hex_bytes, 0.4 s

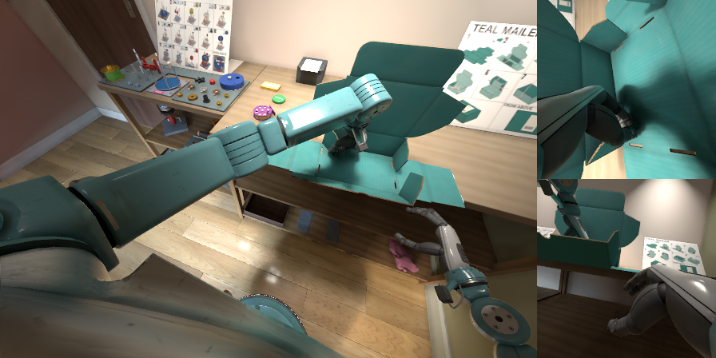R 387 484 190, -37 63 68, 44 -52 73, 63, tips 15 11 124, 21 89 126, 4 89 125. L 213 413 409, -42 89 20, -87 -33 -36, 0, tips 13 -34 124, 20 -47 124, 5 -47 122. Base. Camera 1230, 0 81 58, 100 0 0

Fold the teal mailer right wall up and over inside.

7429548D080884F89860280077C80C80080E8018007D780D800800800800800800FE9800800800800800800800800800800800800
